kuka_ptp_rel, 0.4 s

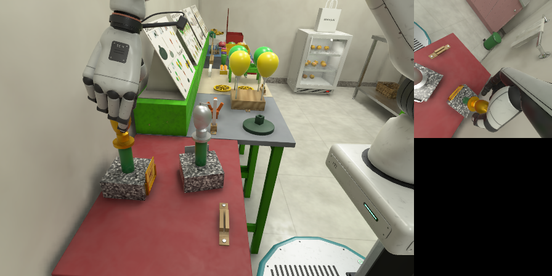R joints 11 36 70 -3 79 -133, 736 -89 242, 20 -35 -91, 5 94 -35, 35, tips 22 27 177, 22 106 178, 9 61 105, -14 57 93, -30 55 85. Torso joints 536. Base. Camera 553 452 506, -3 -85 -52, -100 1 4

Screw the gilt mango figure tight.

PTP_REL {A1 5.22, A2 16.26, A3 -24.65, A4 -0.31, A5 28.30, A6 -18.40}
